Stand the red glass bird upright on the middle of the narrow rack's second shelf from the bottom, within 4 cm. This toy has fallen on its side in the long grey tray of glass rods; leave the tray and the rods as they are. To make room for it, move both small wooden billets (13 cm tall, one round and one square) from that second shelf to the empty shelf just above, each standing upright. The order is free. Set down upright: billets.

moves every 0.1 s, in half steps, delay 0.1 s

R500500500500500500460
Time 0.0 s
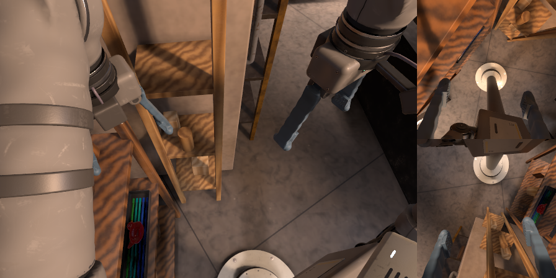C560 R540590309500600500417500444124e610570300 L461594300500600500583500556124e469572229

R497508506490496502500
R495522514477490503500
R493542527461482509500
R489558537446476512500
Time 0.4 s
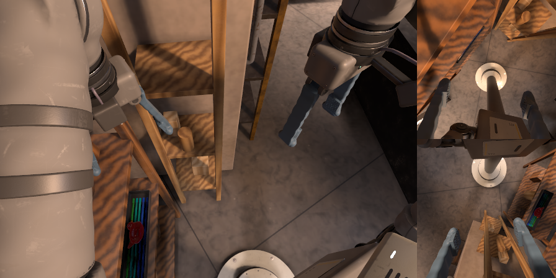C560 R540592310499600493419495442085e610571303 L461594300500600500583500556124e469572229

R488570544435474515500e506588631
R484576545427474518500e505600624
R482578544424476521500
R478580543423480525500
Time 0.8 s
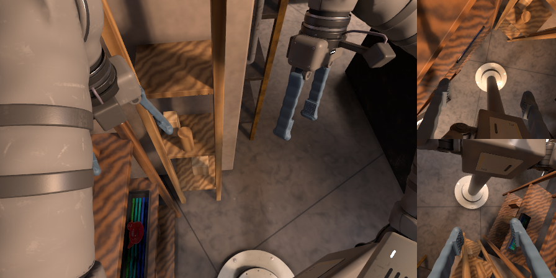C560 R538603317495590458430467437084e611584323 L461594300500600500583500556124e469572229

R475582543423486528500
R472582543421492529500
R469584540423498531500
R468584539421504532500e525636566
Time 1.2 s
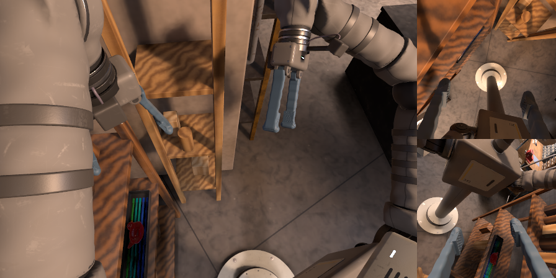C560 R533617324488562423442432454084e612605341 L461594300500600500583500556124e469572229

R464584534423512531500e532614545
R459584536423520531500e534604533
R457584536424526529500
R455584535425532528500
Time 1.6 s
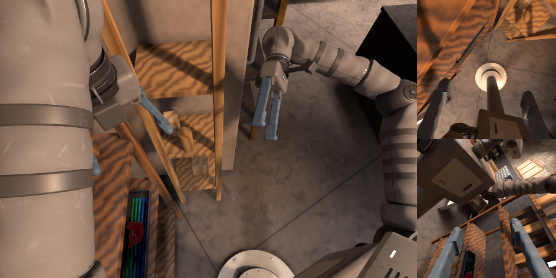C560 R527631329475521405455411492084e616626351 L461594300500600500583500556124e469572229

R454584533428538525500
R452584532431542522500
R451586533432546518500
R450586535432550515500
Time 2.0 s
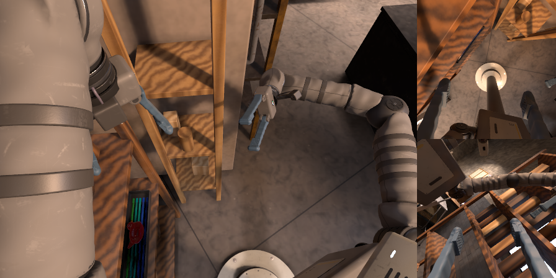C560 R520644335457478413471411536084e621646354 L461594300500600500583500556124e469572229

R450586535434552511500
R448588533434554508500
R448588533435556504500
R448590533436558499500e518600476
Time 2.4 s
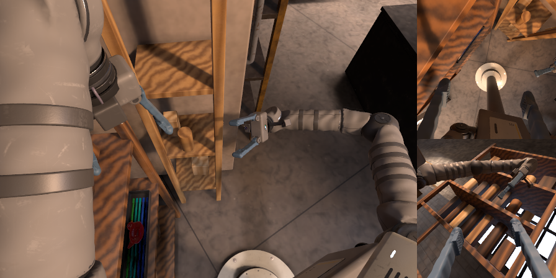C560 R511659340438446443493431572084e626665353 L461594300500600500583500556124e469572229

R448592533438558495500e514602472
R447594535439558491500e508606466
R447594535440558487500
R448596536440558481500
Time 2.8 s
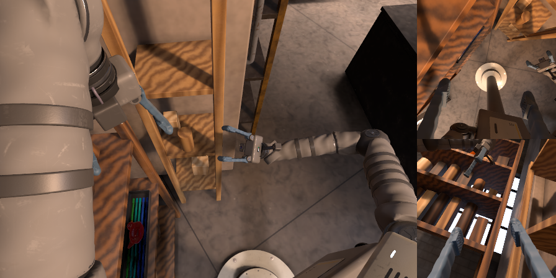C560 R503673346425435486518460590084e629682349 L461594300500600500583500556124e469572229

R448598536442558477500
R448598536440556473500
R448598536440554470500e458582462
R448598536442552465500e442568468
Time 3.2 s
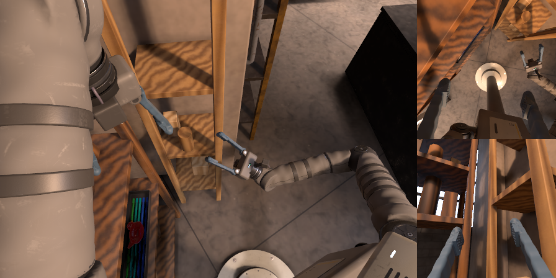C560 R494689352421448531544486589084e626699342 L461594300500600500583500556124e469572229

R450598537441550463500e429554476
R450596537441546457500
R451596536441544454500
R452594537441542451500
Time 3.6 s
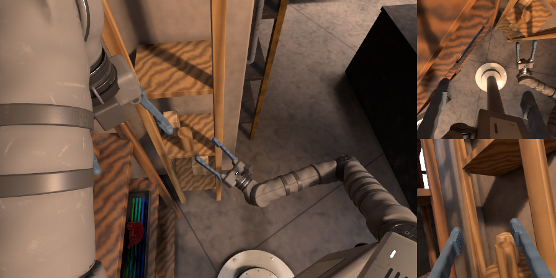C560 R486705359427480565566502575084e616709338 L461594300500600500583500556124e469572229

R451594539443540450500e383498497
R452588540444536451500e378482502
R454580547453530457500e388474503
R455570552461522465500e404474498
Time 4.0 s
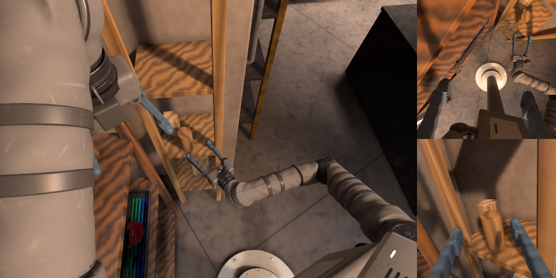C560 R478720365442520579581503558084e598710337 L461594300500600500583500556124e469572229

R460554553474514478500e431482497
R465538550e455490495
R476522539
R488510524
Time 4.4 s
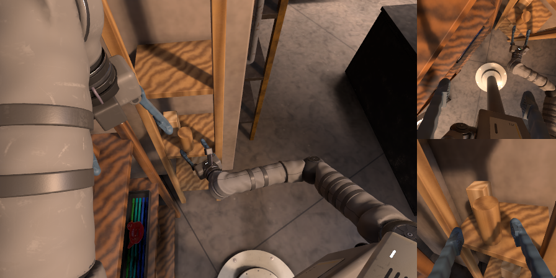C560 R472729374453538580586500551084e585707336 L461594300500600500583500556124e469572229

hold
hold
hold
R490506524
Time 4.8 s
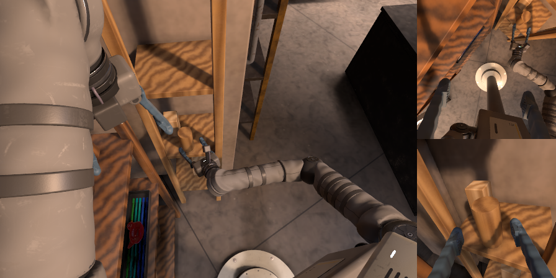C560 R471730376453538579586500551084e584707336 L461594300500600500583500556124e469572229

R481512543
R471518558
R468522561501500501500e473494493
R468524558
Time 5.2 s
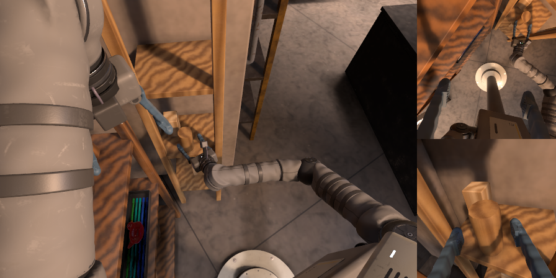C560 R467732383453538580586500551084e582707335 L461594300500600500583500556124e469572229

R468524556
R472522548
R476518539
R485512524
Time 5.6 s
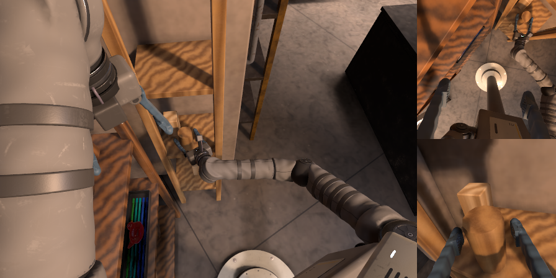C560 R462736392453537580586500551084e577706334 L461594300500600500583500556124e469572229

hold
hold
hold
R500502500
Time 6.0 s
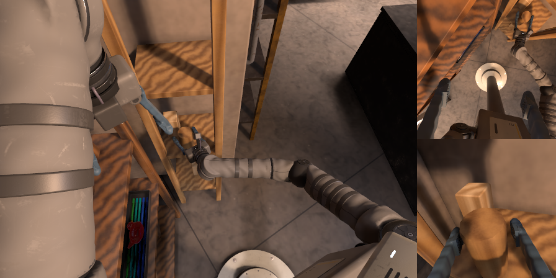C560 R461737394453537580586500551084e575706333 L461594300500600500583500556124e469572229

hold
R500502500500500500460
R500500500500500500460
R500500500500500500460
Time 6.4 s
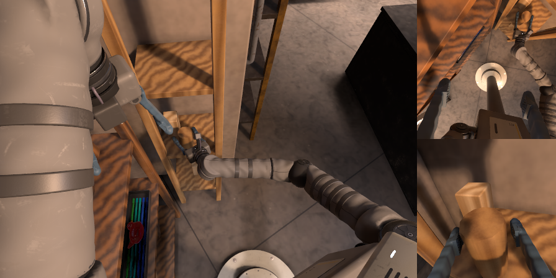C560 R461737394453537580586500551084e575706333 L461594300500600500583500556124e469572229

hold
R500500500500500500460
R500500500500500500490
R503486494500500500490
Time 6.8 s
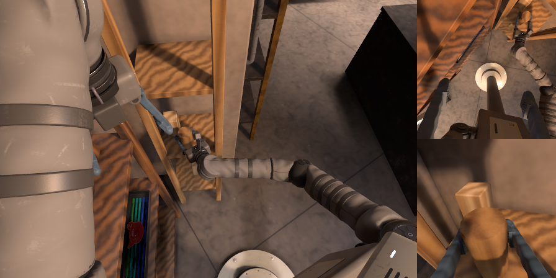C560 R461737394452537580586500551060e575706333 L461594300500600500583500556124e469572229

R508462483500500500490e512486517
R509428470e514474525
R509400459e510462530
R505376449500502500500e500452531
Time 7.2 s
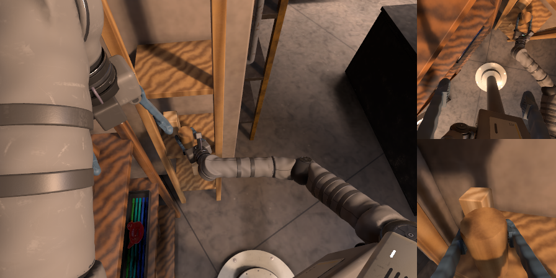C560 R462730391452537580586500551060e576705334 L461594300500600500583500556124e469572229

R503360442e491440533
R502348438e485432533
R502344438e476442522
R502342438500498500500e470450513
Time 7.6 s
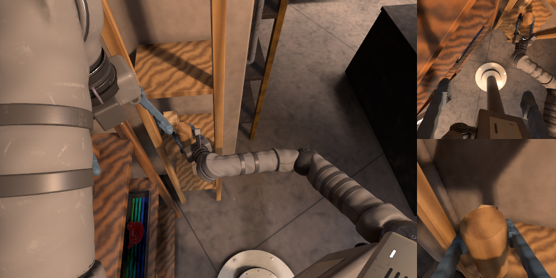C560 R463708382453537580586500551060e576696340 L461594300500600500583500556124e469572229

R501340439e462456505
R502338443e456456499
R502338446500498500500e450448499
R502336449501498501500e446444495
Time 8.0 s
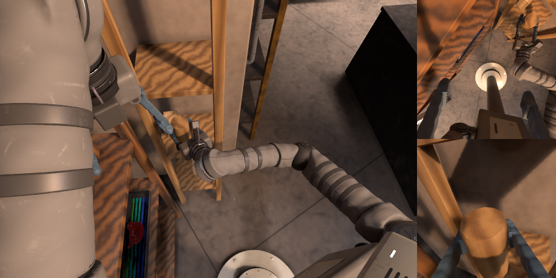C560 R463683372452538579586500552060e571689341 L461594300500600500583500556124e469572229

R501334453501496501500e445436494
R501332462e443428492
R501330470501496501500e445418491
R500332483e448414488
